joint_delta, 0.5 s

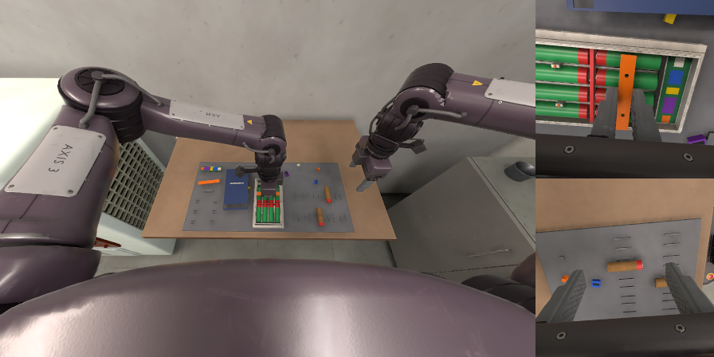R joints 119 60 -123 116 -77 9 53, 426 -281 157, 0 0 -100, -100 1 0, 80. L joints 94 9 -114 94 -67 2 84, 425 -4 48, 0 1 -100, 100 -1 0, 13. Torso joints 812. Base. Head 0 58. Camera 125 -2 628, 53 0 -85, 0 -100 0

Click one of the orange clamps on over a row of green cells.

L492500496495508494495496 B500500500
